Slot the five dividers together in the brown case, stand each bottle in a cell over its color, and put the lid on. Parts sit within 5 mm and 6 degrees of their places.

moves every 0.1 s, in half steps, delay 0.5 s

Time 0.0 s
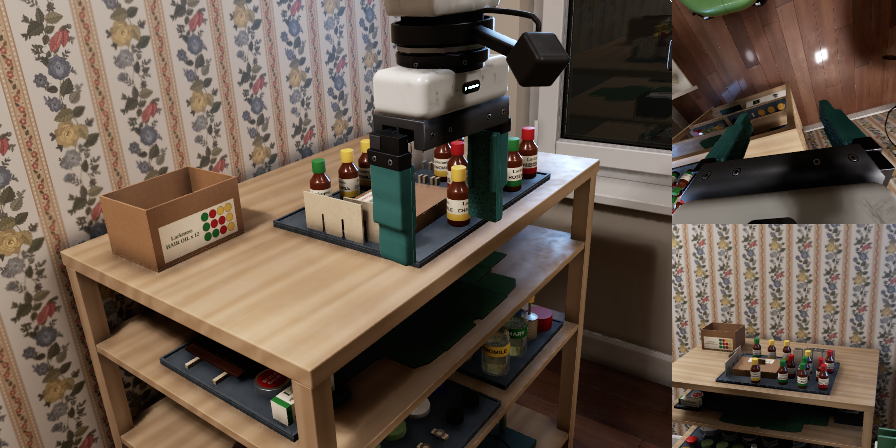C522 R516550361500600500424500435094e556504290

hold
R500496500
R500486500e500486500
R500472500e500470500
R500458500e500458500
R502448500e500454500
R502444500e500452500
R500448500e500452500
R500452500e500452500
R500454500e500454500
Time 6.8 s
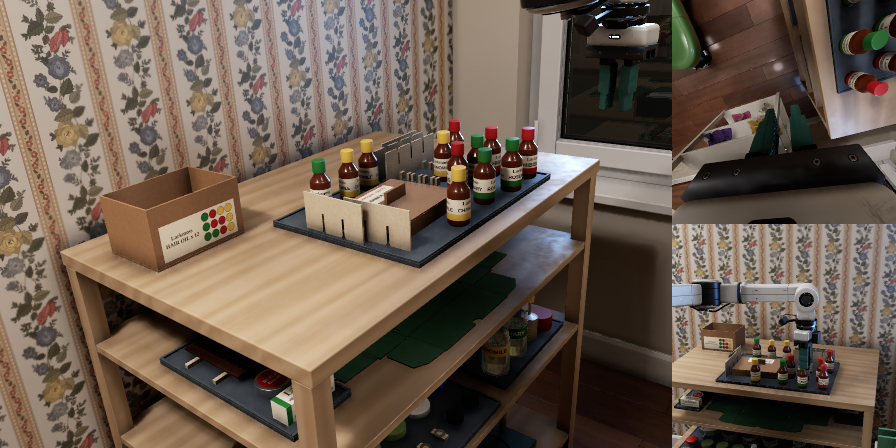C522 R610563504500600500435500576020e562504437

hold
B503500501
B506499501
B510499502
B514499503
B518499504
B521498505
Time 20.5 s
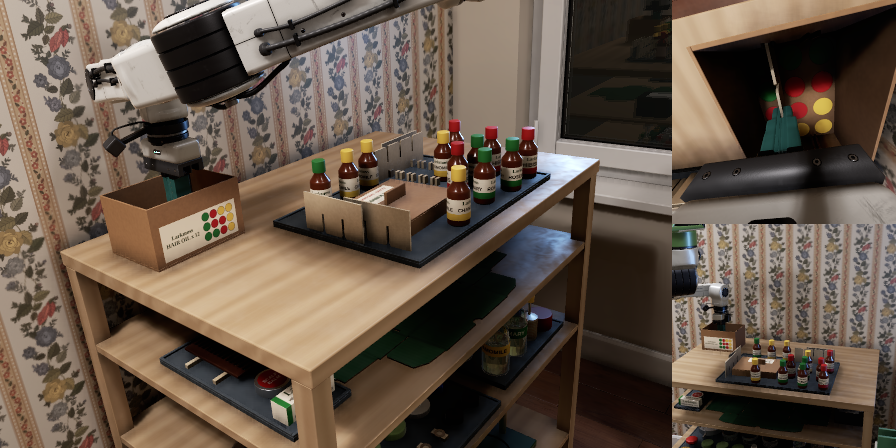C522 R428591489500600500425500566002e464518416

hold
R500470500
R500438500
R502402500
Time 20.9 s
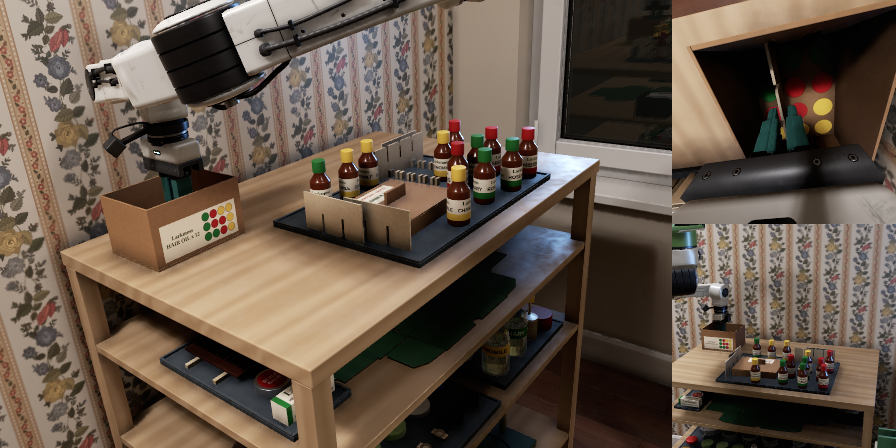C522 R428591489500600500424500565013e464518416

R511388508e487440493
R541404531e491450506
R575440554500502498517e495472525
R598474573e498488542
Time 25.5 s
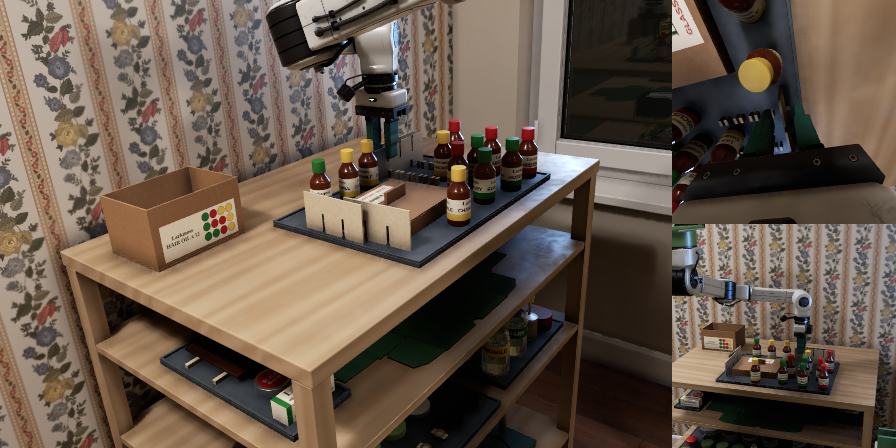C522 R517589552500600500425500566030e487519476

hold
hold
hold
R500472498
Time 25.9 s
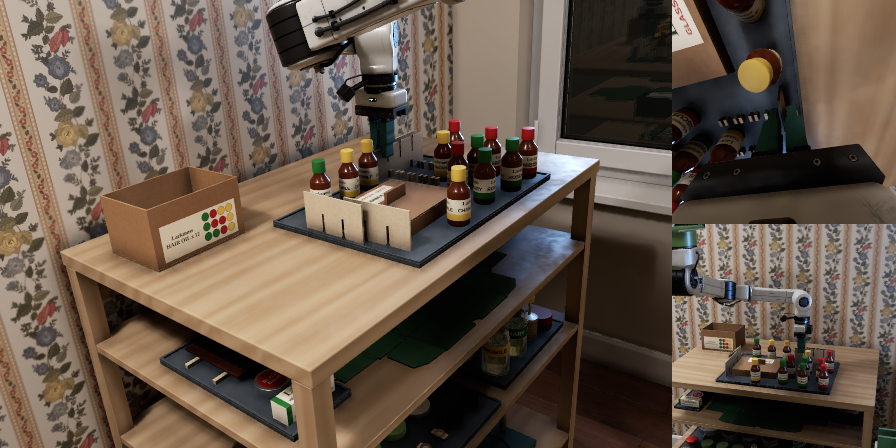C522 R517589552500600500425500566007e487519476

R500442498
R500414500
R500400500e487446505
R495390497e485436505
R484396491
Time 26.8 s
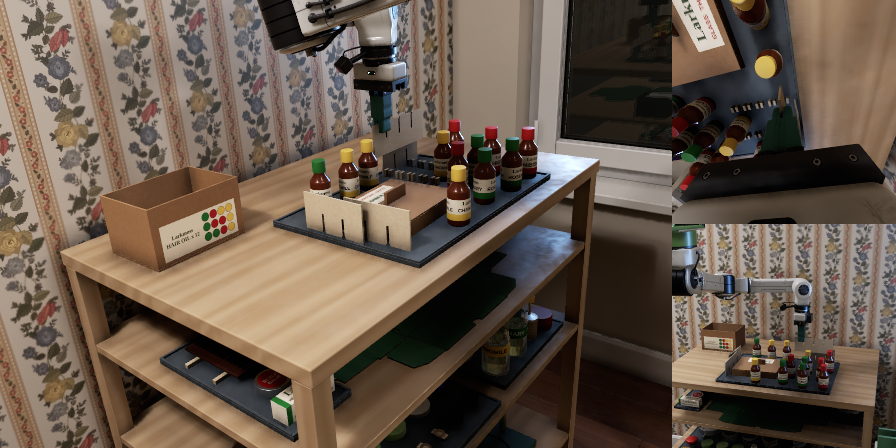C522 R517574552500600500425500566002e485512476

R405500444500506500500e459494431
R407500445e463494429
R405500442500504500500
R405500442500506500500
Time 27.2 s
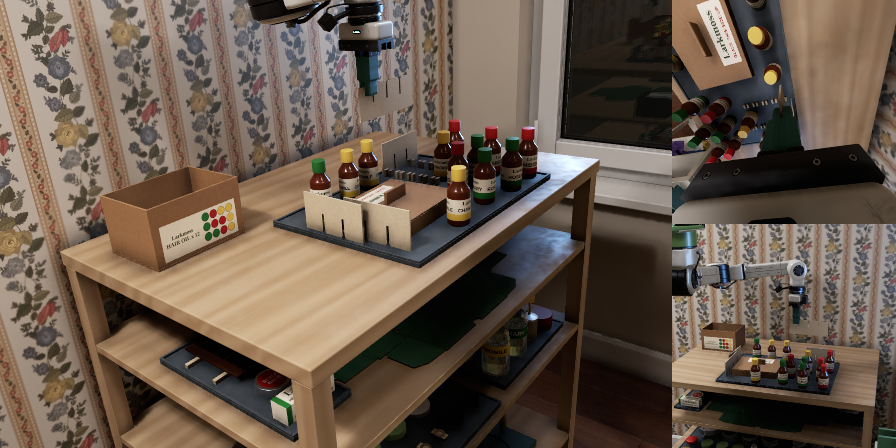C522 R509556547500600500426500567002e479502471

R405500444
R407500445498504502500e480494437
R405498444498506502500e483490442
R405498444500506500500e485490442
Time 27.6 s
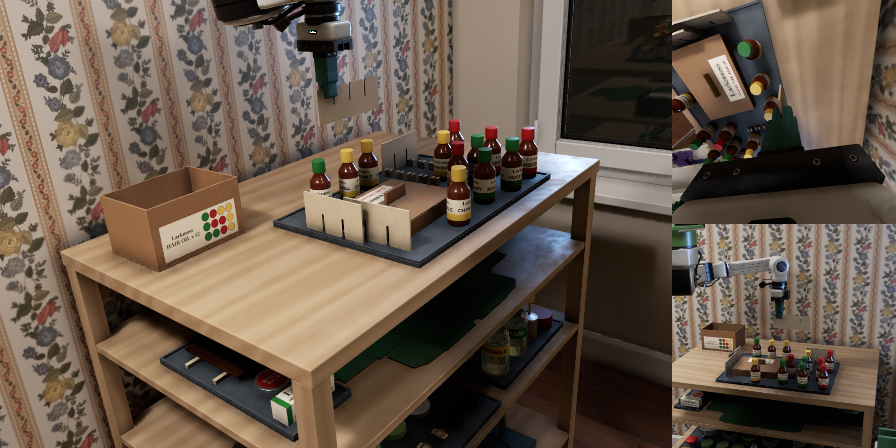C522 R489555536500600500428500570002e470501456

R405498444500504500500
R407498445500504502500
R407498445500506502500
R405498444500506500500
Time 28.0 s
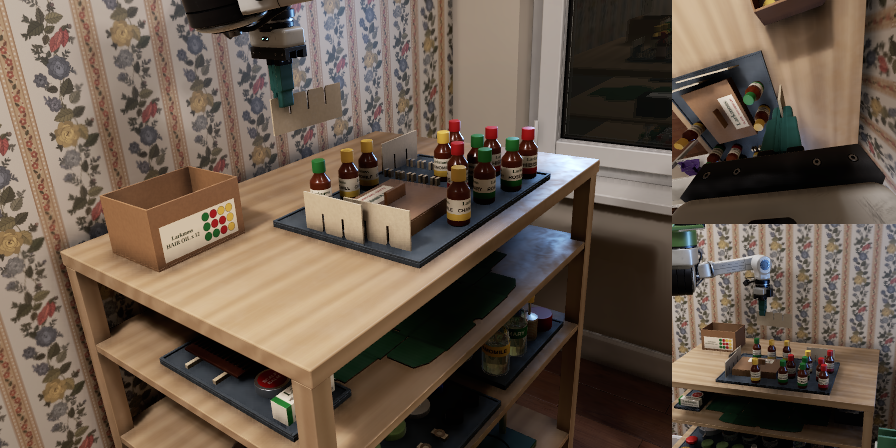C522 R469555524500600500431500572002e464501442

R405500444500504500500e496490469
R407500445500504500500
R407498445500506502500
R409500445500506502500
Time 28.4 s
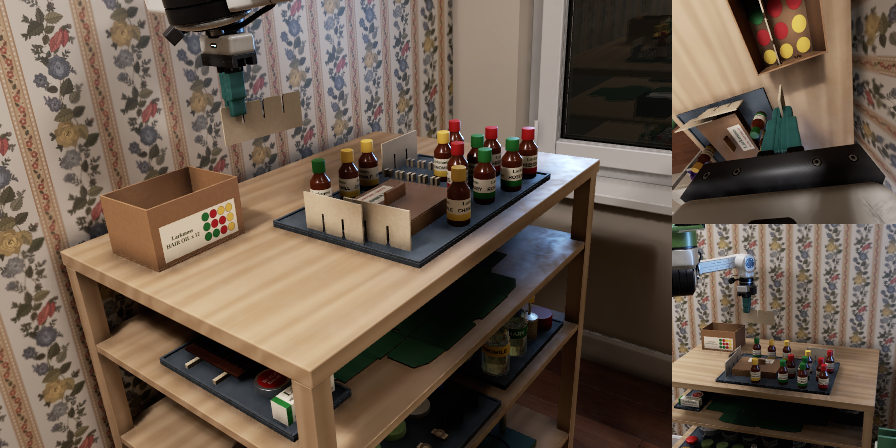C522 R449555512500600500434500575002e462500431

R422502452
R438506463500504500500
R456514475
R471524484
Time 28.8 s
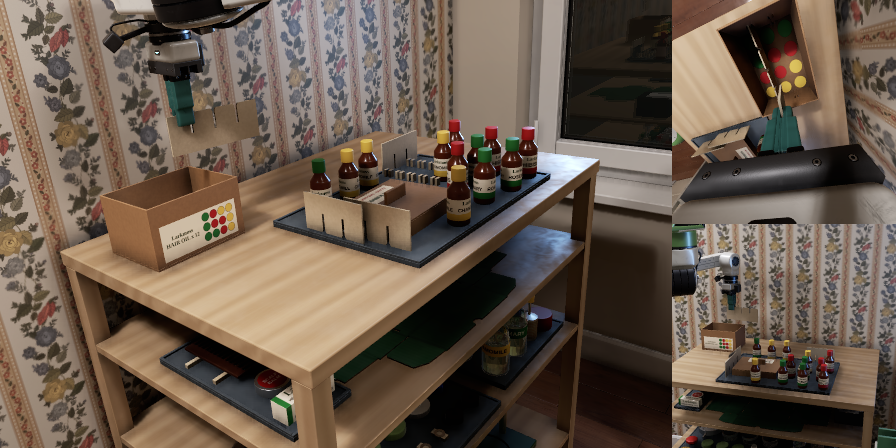C522 R430555500500600500437500577002e461499424

R484532491
R493532495
R498518498e500504500
Re501496496
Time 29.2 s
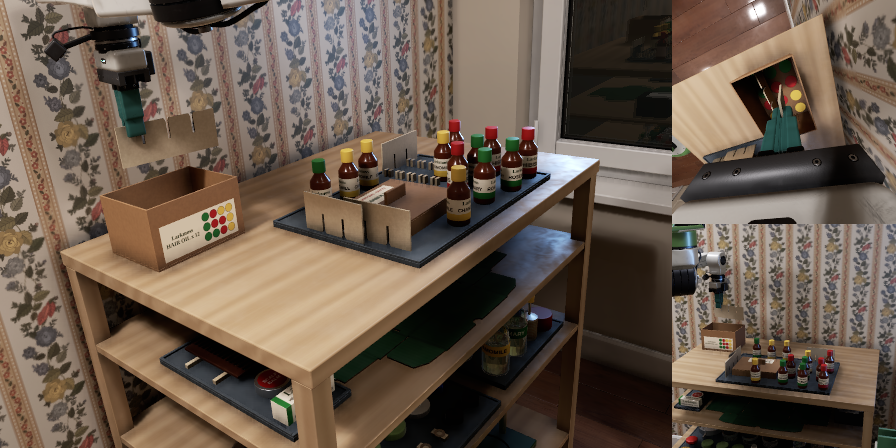C522 R413555490500600500439500579002e461499424

R500498500
R500500500
hold
hold
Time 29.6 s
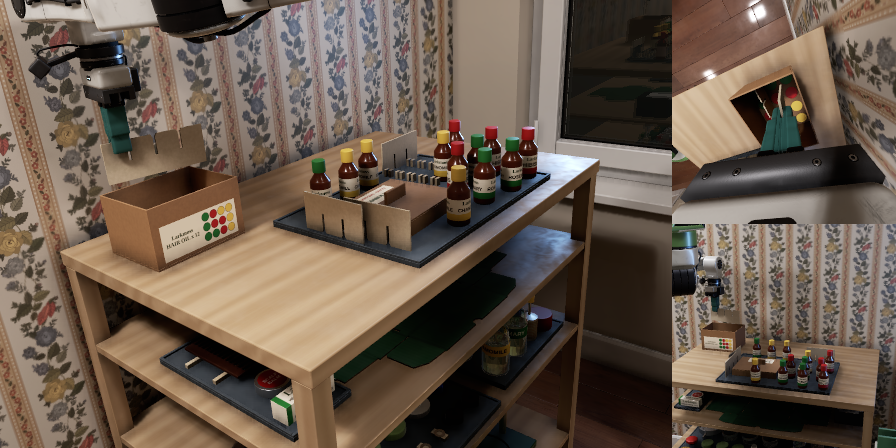C522 R409561488500600499440500580002e461501425

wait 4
R499502504500514502500
R498506508499526504500
R498516508499524504500
R499526506500514502500
R502530500500498500500
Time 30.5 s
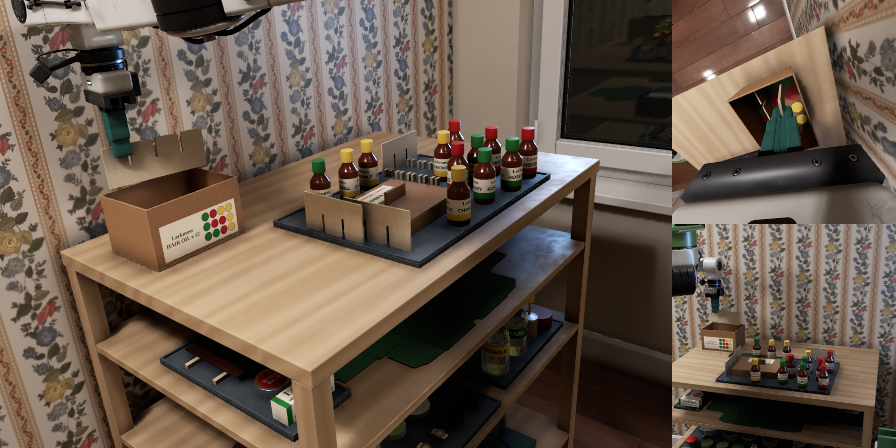C522 R409562488500600499440500580002e461501425

R505528495500484500500
R506526489500472500500
R511524488500466500500
R513524486500464500500
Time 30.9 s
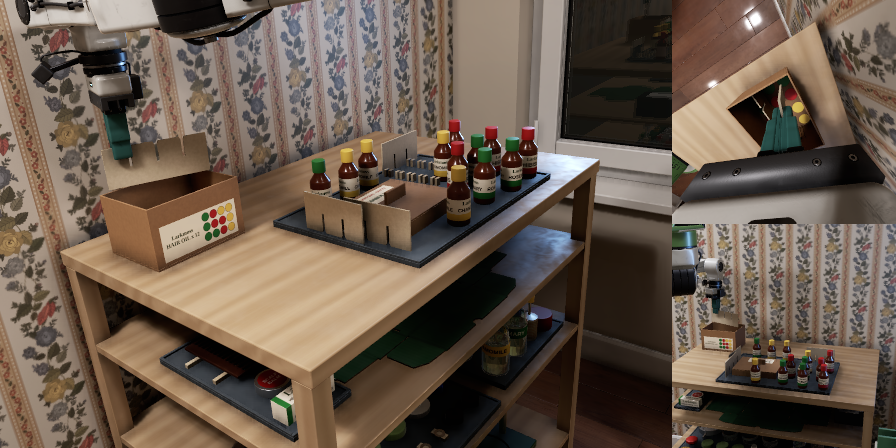C522 R408564489498600499450500587002e461502425

R511522486500466500500
R506524491500476500500e502510490
R503526495500488500500e500506498
R502528498500496500500
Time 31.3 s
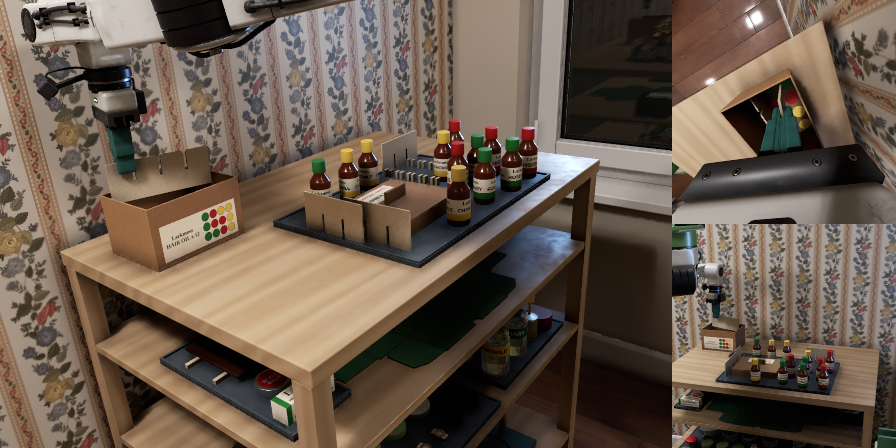C522 R409570488498600499443500582002e462505425

R500530500
R500536500
R500540500
R502540500
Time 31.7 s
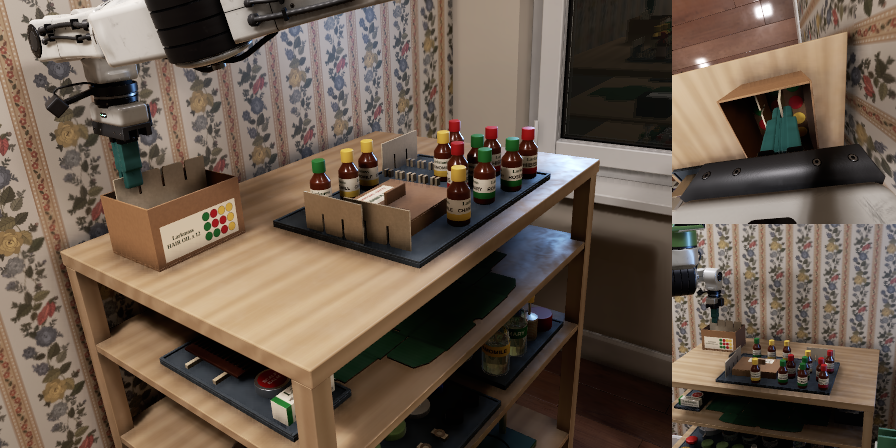C522 R411575486498600498426500567002e462509422

R500534500
R500528500
R500522500
R500512500
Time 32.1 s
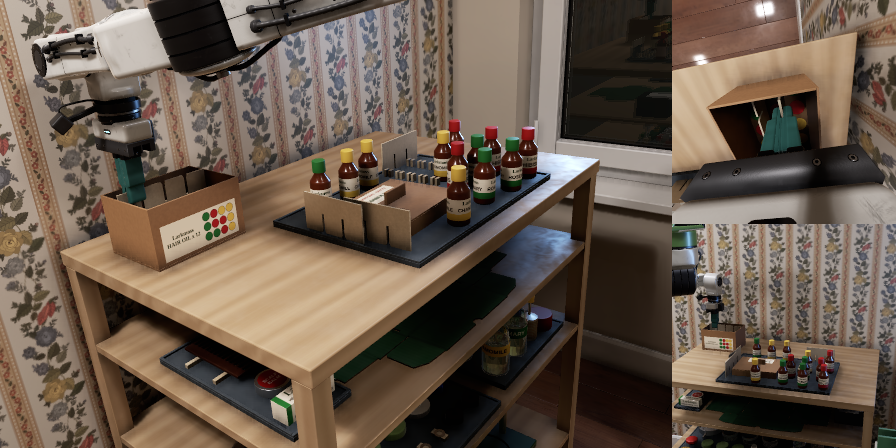C522 R411582486498600498425500566002e463511422

hold
hold
hold
R500500500500500500500
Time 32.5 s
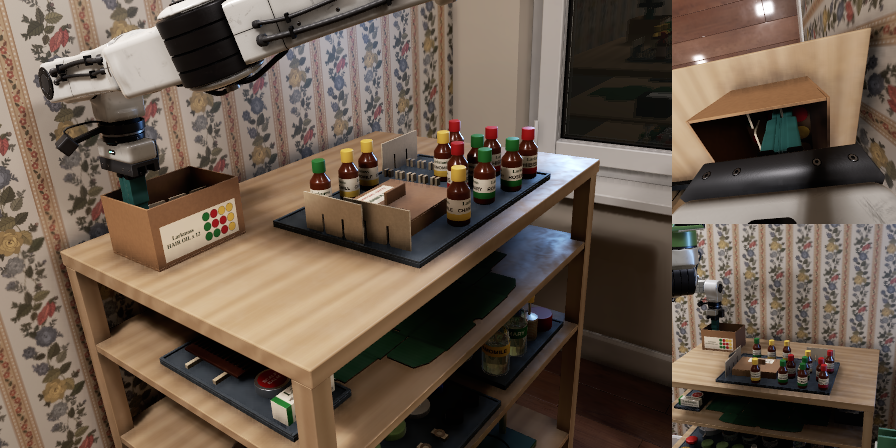C522 R411589486498600498425500566002e464515424

hold
hold
hold
hold
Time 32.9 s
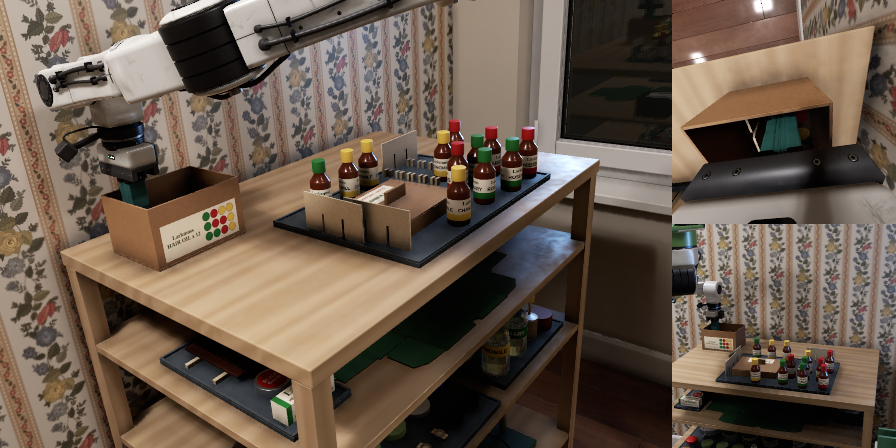C522 R411590486499600500425499566002e464516424

R500500500500500500511
R500500500498500502500
R502502500
R502504498497498504500
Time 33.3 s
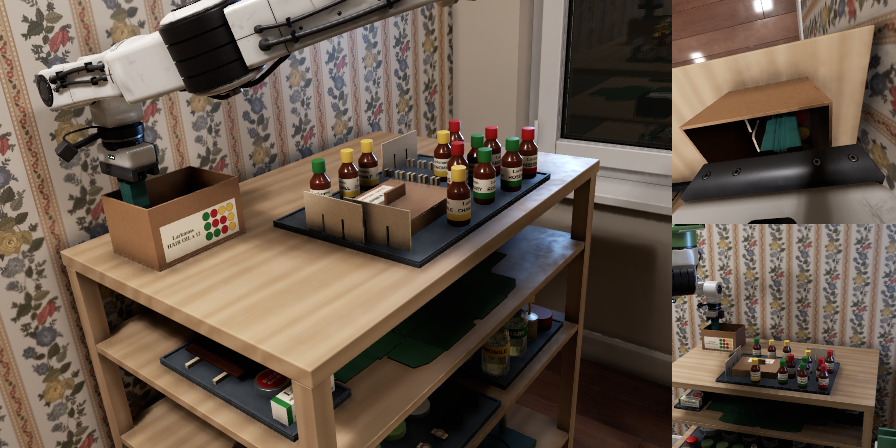C522 R411590486499600500425500566002e464516424

R500502498
hold
hold
hold
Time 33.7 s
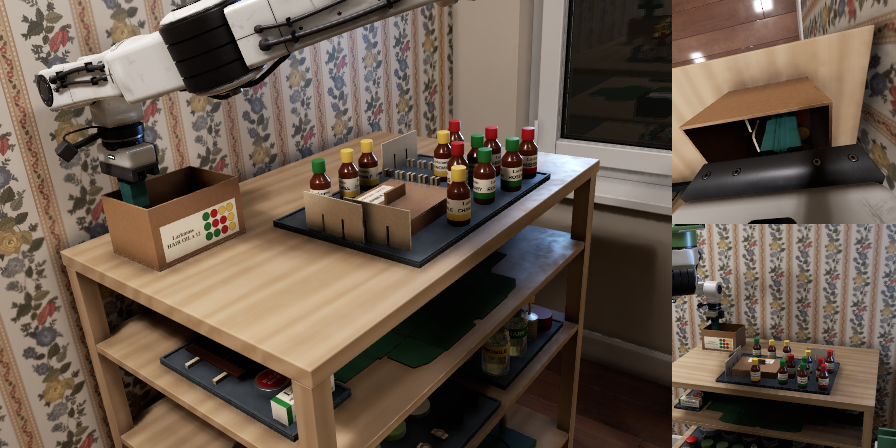C522 R411590486499600500425500566002e464516424

hold
R500472500
R502438500500500498500
R502402500502500498500
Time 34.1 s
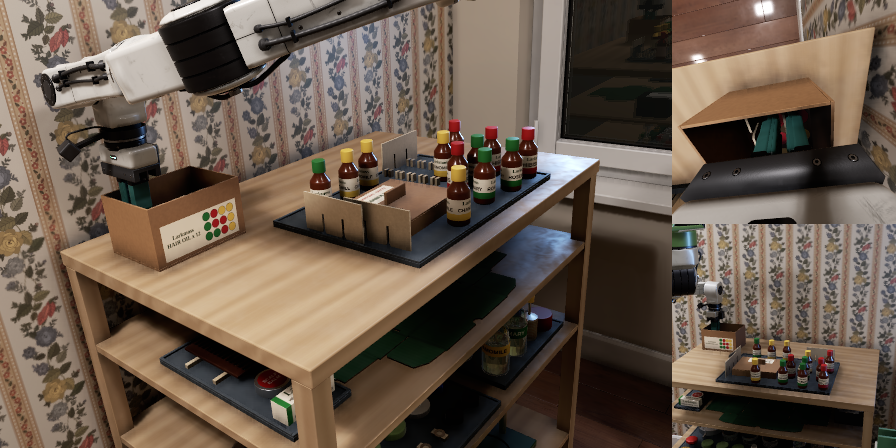C522 R411591486498600499424499565013e464516424

R513386498503498496500
R544404493502482498500e493458445
R582438486502464498517e495478432
R612474480500450498500e506506420
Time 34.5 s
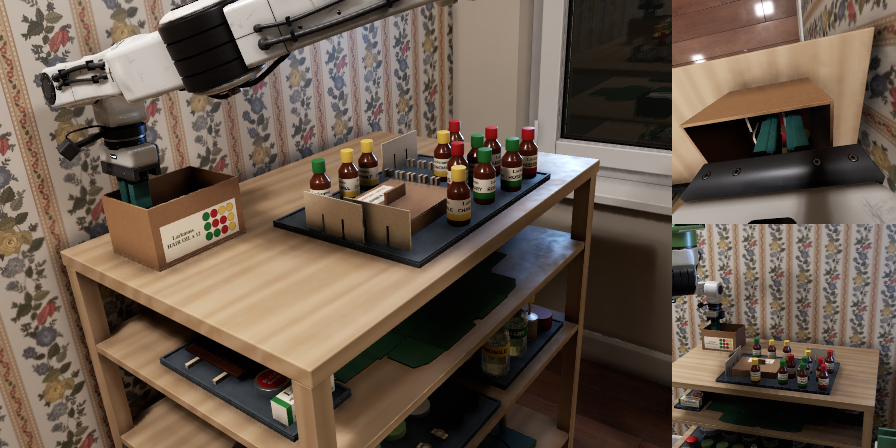C522 R411589486498600498424499565013e464516424

R627492478500444498500e511518427
R633500478500440498500e513522437
R635502476500440498500
R635504476501442496500
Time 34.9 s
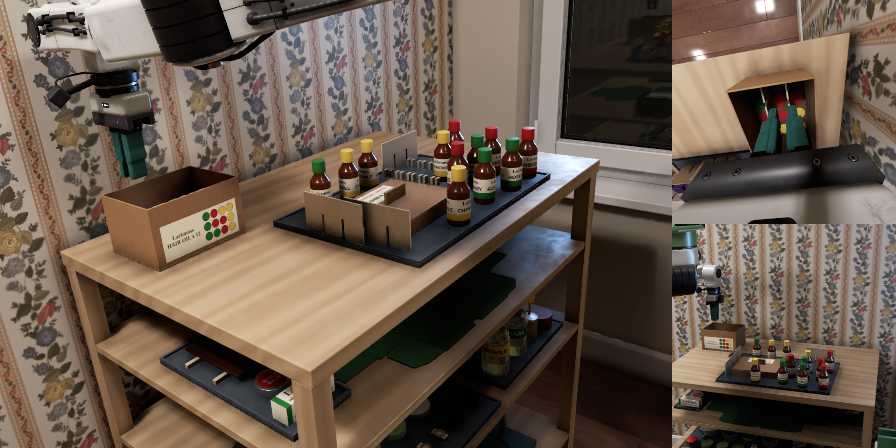C522 R415568485499600500421499562013e462507417

R633502478501442496500
R633502478498440498500e514534480
R635502478498440498500e511524488
R633502478500442498500e503502495
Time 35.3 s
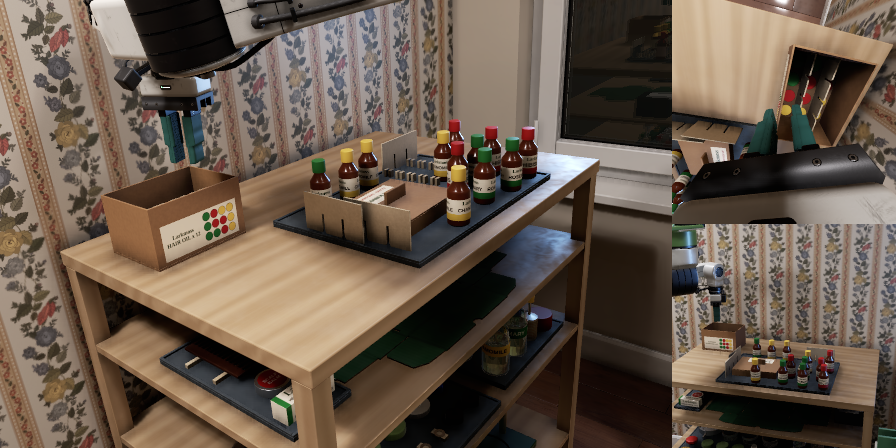C522 R439565481499600501404498528028e463508401

R633502478500442498500e498498502
R635502478500440498500e493490517
R631502479501442496500e492496529
R603502484501448496500e491490535
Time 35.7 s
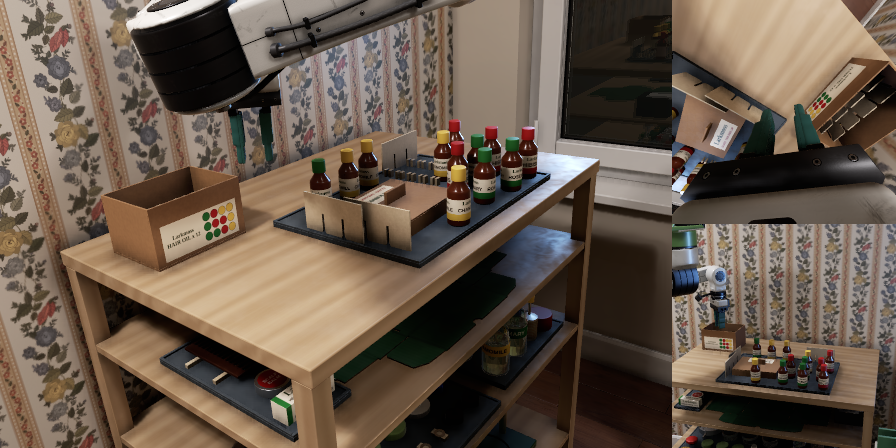C522 R467565476499600501401499486030e467516394

R574508488500458498500e491494533
R551516492498474498500e497506526
R536524495
R521530498
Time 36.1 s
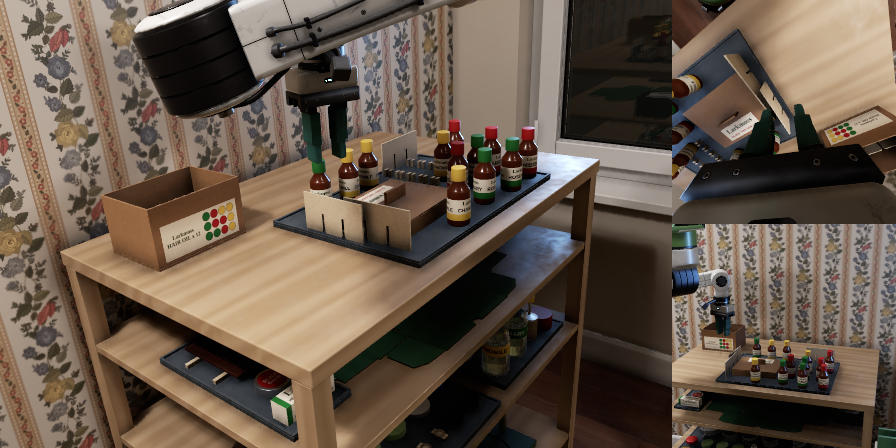C522 R494565471498600501415499447030e466515394

R513534498
R506522499
hold
hold
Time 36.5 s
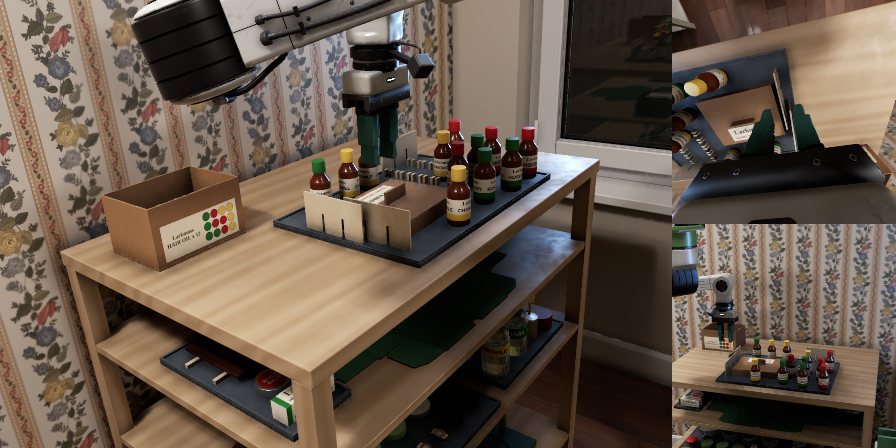C522 R511567468499600500435500424030e465515400

hold
hold
R490516508
R483532515
